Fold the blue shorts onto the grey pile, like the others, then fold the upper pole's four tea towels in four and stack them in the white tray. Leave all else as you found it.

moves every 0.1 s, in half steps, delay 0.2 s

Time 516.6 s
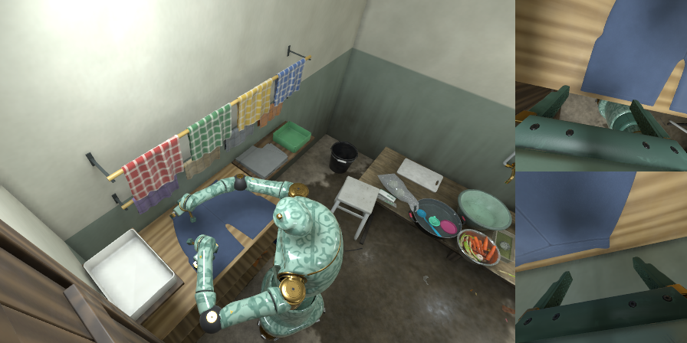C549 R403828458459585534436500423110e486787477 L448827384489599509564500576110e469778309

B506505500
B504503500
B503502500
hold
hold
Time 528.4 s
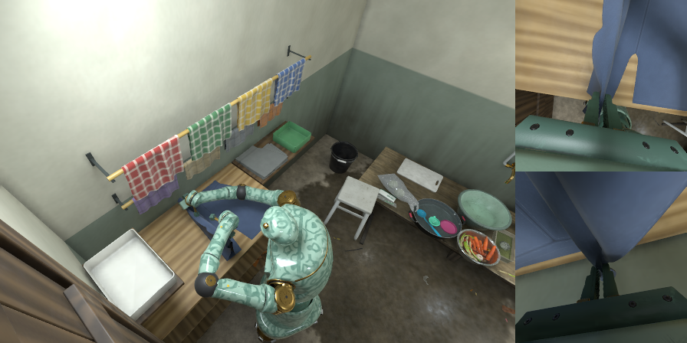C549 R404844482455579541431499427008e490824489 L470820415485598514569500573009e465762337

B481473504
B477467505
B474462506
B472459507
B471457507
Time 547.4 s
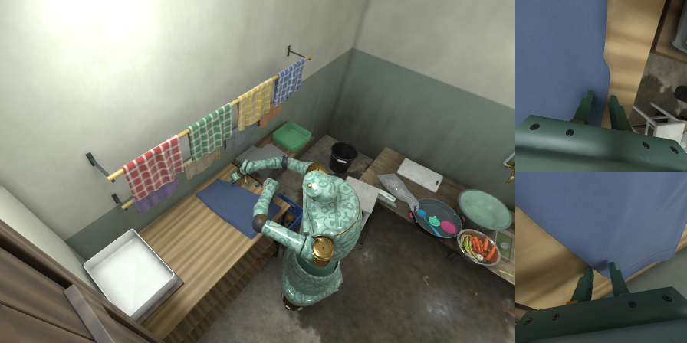C549 R468862535448585505438466429042e560835561 L527862504493597524566486574044e516796421

R511456494514488491500 L484452493500512503500
R512452493512486490504 L482450491498514504504
R515454493513482487500 L480452491495518504500
R516460492511480486504 L477458488495522504503
R518462488511478486500 L473462486495522504500
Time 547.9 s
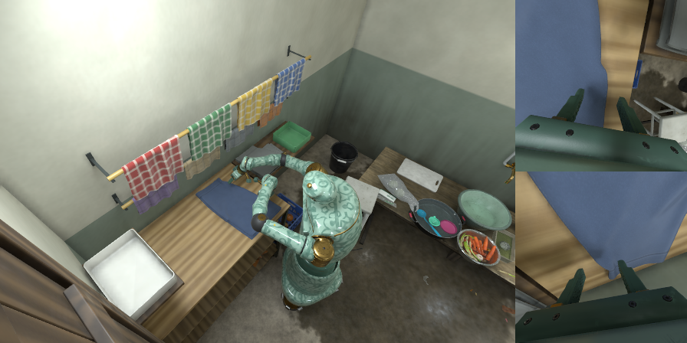C549 R471851534455589509445480419059e555828562 L523850502493597523575490565060e515790419

R518464488513478487500 L470464483494520505500
R517472489511484488500 L476470486495516504500
R512480493506490492500 L482482491497512503500
R506490495502494496500 L491492495
L496496498498502501503
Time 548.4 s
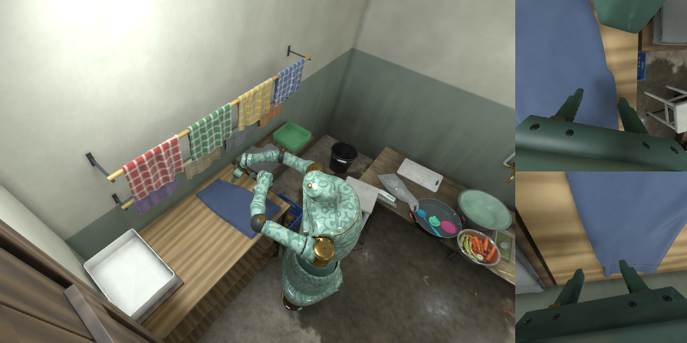C549 R476843531463592511458493410063e550821562 L516842498494598520585495552063e514786416

hold
hold
hold
hold
Re501490504 L503500500
Re503468516
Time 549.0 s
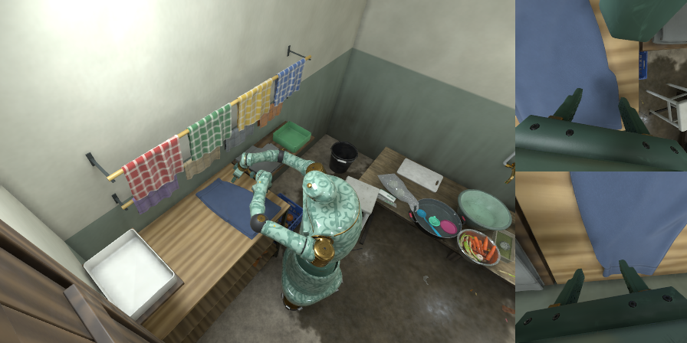C549 R476843531463593510459494409063e550821562 L515842498494598519586496551066e514786416

Re505452522
Re506450521
R503498500500500500500e505446519
R503498500e505448516
Re504450512
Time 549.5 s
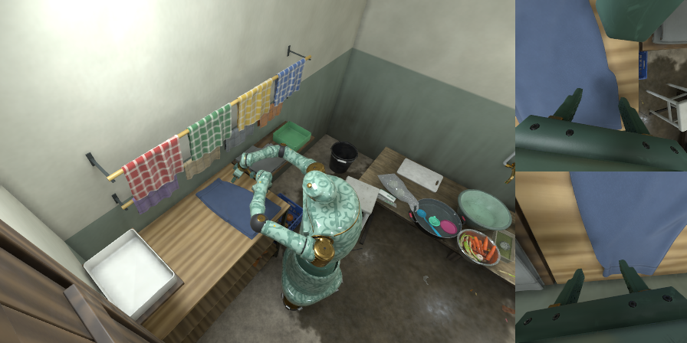C549 R476843531463592511458494409063e551809567 L516842498494598519586496551066e514786416

Re502450509
R503498500500500500500e502450506
Re504458505
hold
hold
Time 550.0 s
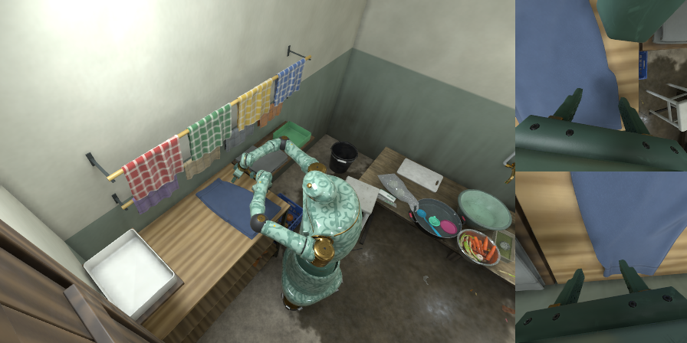C549 R476843531463592511458494409063e552797569 L516842498494598519586496551066e514786416

R500500500
hold
L502498499
R502498499502496499503 L492498494500502500500
R504498499503490497500 L476500483500510503500
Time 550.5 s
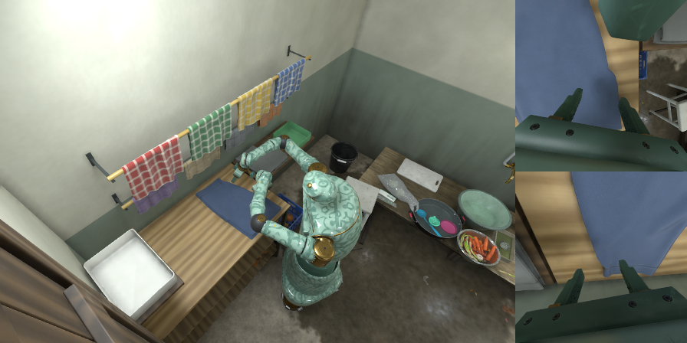C549 R476843531463593510459494409065e552796569 L516842498494598519586496551066e514786416

R506498498505484493500 L458500470500518503500
R510500497508476491500 L442500460499524506500
R512500496510470490500 L432498455501528507503
R515500493508470488500 L432498458501530507500
R516500492508470488503 L434500461498530507500
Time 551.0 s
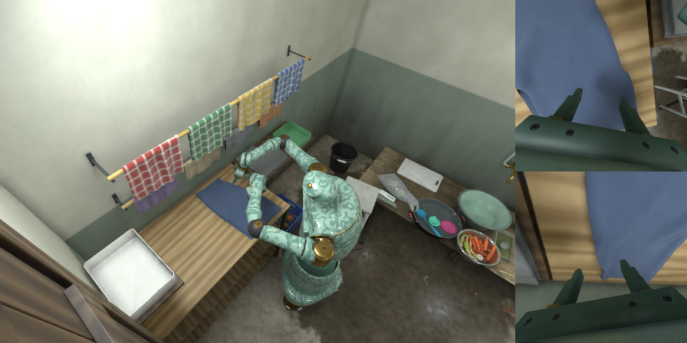C549 R478843530468594510475501403066e552796569 L503842490493598520594499535069e510789407

R516500492510470490500 L438500465498530507500
R518502490510470490500 L442500470499530508500
R518502488508470488500 L444500473499530508500
R521502485507470487500 L446502475498530510500
R524502485506470488500 L448502478498530510500
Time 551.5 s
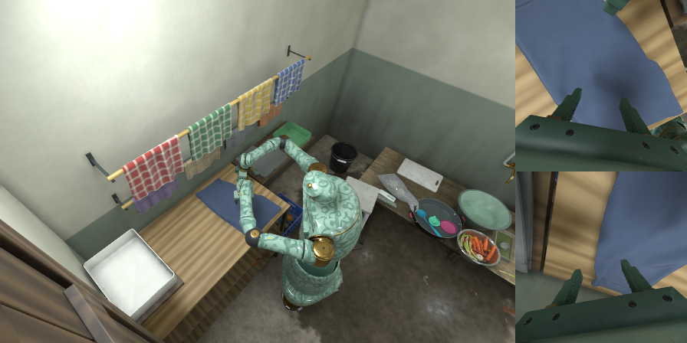C549 R482844528475596509504511401069e551796568 L487842481493598521600506507069e508794400

R527502483506468488500 L450504479496530508500
R529502479506468488500 L451504481498530510500
R531504478506470488500 L455504485499530508500
R532506476504470486500 L456506487499530508500
R531504478506472488500 L462506492499528508500
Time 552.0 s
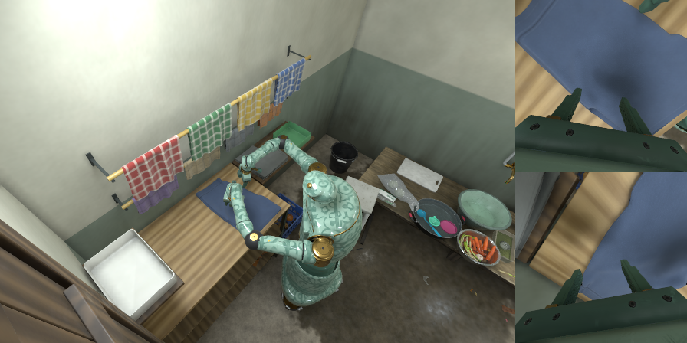C549 R489845522484598509534514407069e550795567 L473843475491598520597513479069e508798400

R525502483505478491500 L473504496498520507500
R517500489502488493500 L483502498498512504500
L494500499500506503500
R503500497500498500500 L500500500
hold
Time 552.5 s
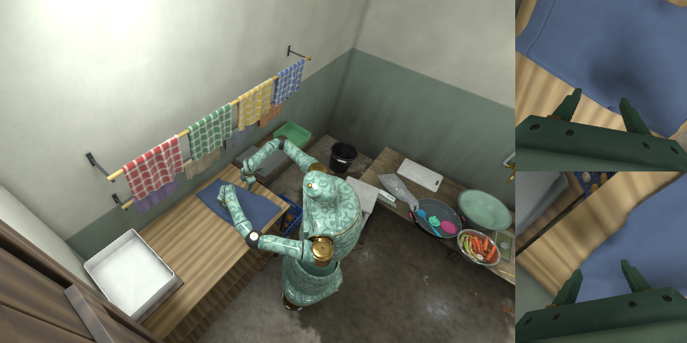C549 R494845519490599509550513414069e548795566 L466844474491597520591516462069e509799402

hold
R500500497 L502498496500498500500 B500500499
R498500491500498500500 L501498489 B501500495
R496498483500496500500 L501498479500496500500 B503501490
R494498477500494500500 L503500472500494500500 B504501486
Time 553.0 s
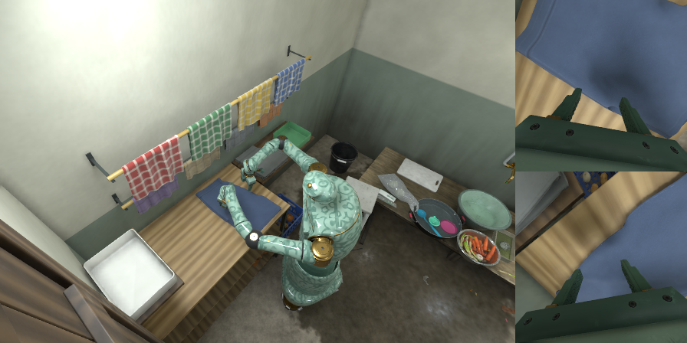C549 R494846518489599509550513415069e548795566 L466844474490597520591517463069e508800401

R491498474500494500500 L503500466500492500500 B504501484
R493498475500494500500 L503498469500494500500 B504501484
R495498478500496500500 L503498475500496500500 B504501486
R497500487 L502500483 B503501490
R499500493500498500500 L501500492499498498500
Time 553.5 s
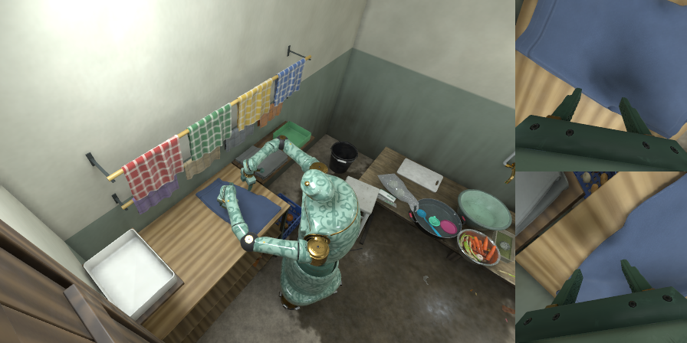C549 R494845518490599510550513415069e548795566 L466844474490597521591517463069e502800398

L502498496
R502498496 L503496495500498500500 B500500498
R499498493498498501500 L501498492 B501500496
R498498491 L501498489500498500500 B502500495
R497500490500498500500 L501500486 B502501493
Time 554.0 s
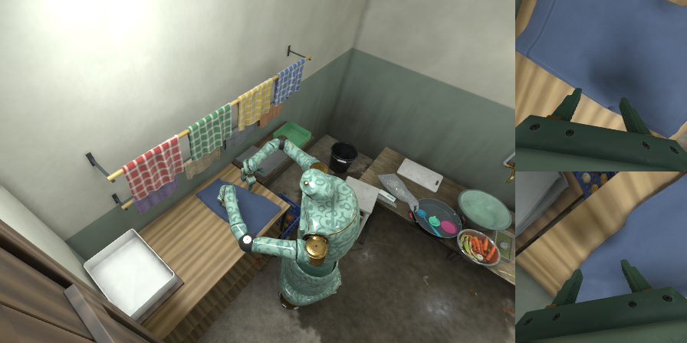C549 R494845518490599509550513414069e549795566 L466844474490597520591517463069e500800398

R496500485500496500500 L502498483500496500500 B502501492
R496498483500496500500 L502498480500496500500 B502501491
R496498483500496500500 L502498477500496500500 B503500489
R495498481500494500500 L503500475500494500500 B504500487
R494500479500494500500 L503500475500494500500 B504501487
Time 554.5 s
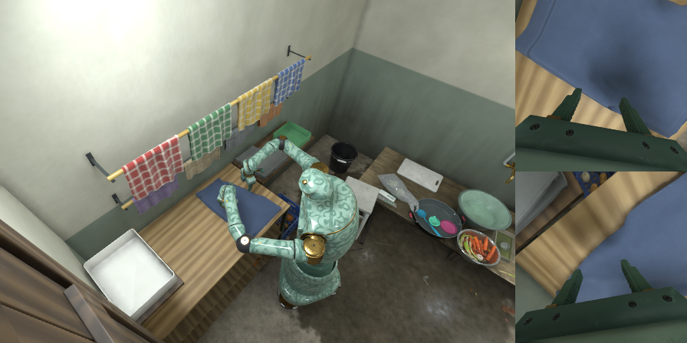C549 R494845518490599509550513414069e549795566 L466844474490597520591517463069e497800396

R494500477500494500500 L503500472500496500500 B504502486
R494498474500494500500 L502498467500494500500 B504501485
R494498474500494500500 L502498467499494498500 B504501484
R494500474500494500500 L503498469499494498500 B504501483
R493498472501494502500 L503498466500494500500 B504501483
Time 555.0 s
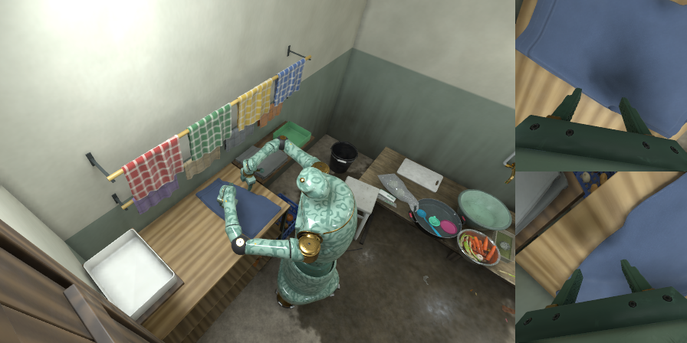C549 R494846518490599509550513415069e549795566 L466844474490597520591517463069e492800394

R493498472501492502500 L504500463500492500500 B505501483
R493498472500492500500 L504500463500492500500 B505502482
R492500471500494500500 L502500465499494498500 B505502482
R492498471500494500500 L502498465499494498500 B505501483
R493498472498492501500 L502498465498494501500 B505501483
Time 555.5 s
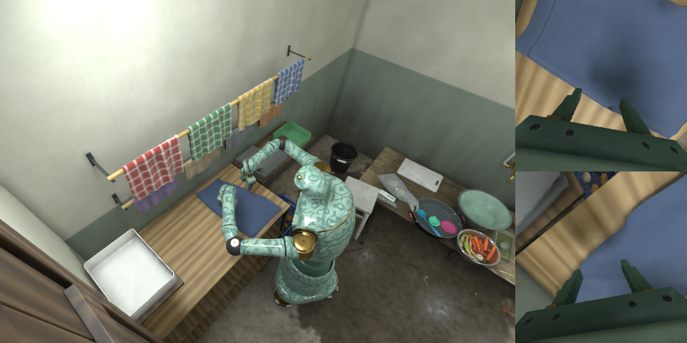C549 R494846518490599510550514414069e549795565 L466844474490597521591517463069e485800393

R493498472498492501500 L503500466498492501500 B504501482
R493500472500494500500 L503498466500494500500 B504501483
R494498474500494500500 L503498466499494498500 B505501484
R494498474500494500500 L503500469499494498500 B505501484
R494500477500494500500 L503500472500494500500 B504501485
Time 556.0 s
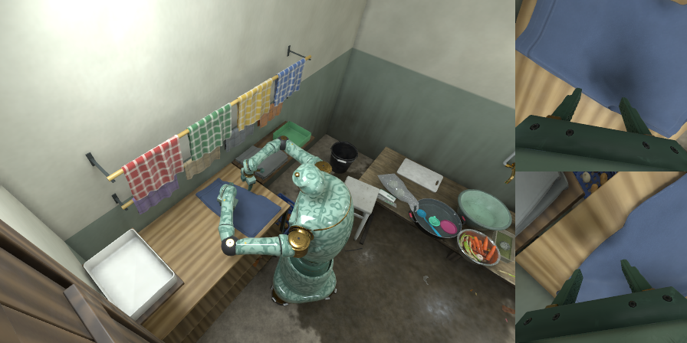C549 R494845519490599509550513414069e550795565 L466844474490597520591517463069e480799392

R495500478500494500500 L503498472500494500500 B503501486
R495498478500494500500 L504498473500494500500 B503501487
R495498481 L502498477500496500500 B503501488
R495498484500496500500 L501500479500496500500 B503501490
R497498484 L503498482 B503501491
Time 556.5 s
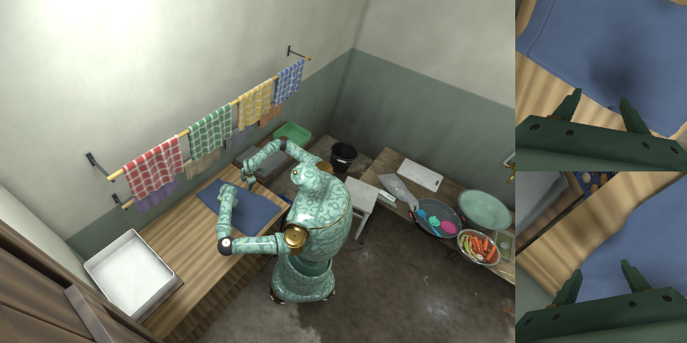C549 R494846519490599509550513414069e551794564 L466844474490597520591517463069e476799392

R499498486501496502500 L502498483499498498500 B502500492
R498500491 L501498489499498498500 B502500494
R499500493498498501500 L502500490500498500500 B501501495
R498498494 L499500493 B501501497
L501498494
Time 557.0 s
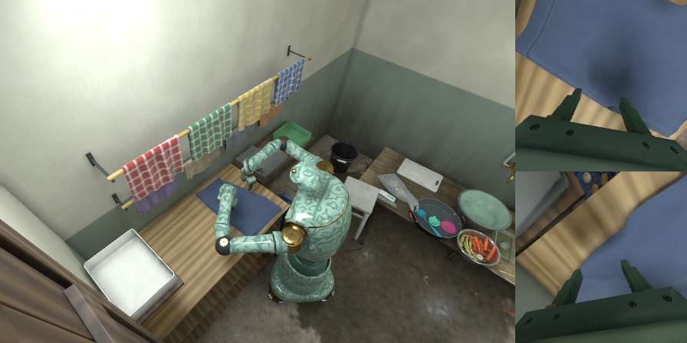C549 R494846519490599509550513414069e551795564 L466844475490597520591517462069e473798392

R502498499
hold
hold
hold
hold
hold
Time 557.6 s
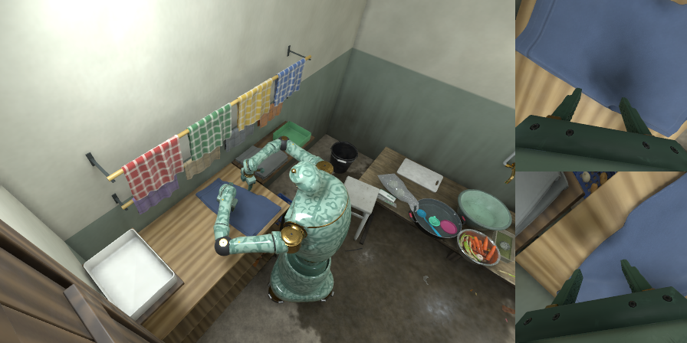C549 R494845519489599509550513414069e551795564 L466844474490597520591517462069e473798392

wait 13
R505504496499494498500 L497504500496506498500
R509512492496488495500 L493512498492512499503
R512522490496482493500 L490524498487520497500
R514528489495478491503 L489530496485524497500
R514534489495476491500 L489534496483526495500
R512538490495476491500 L492538496483524495500
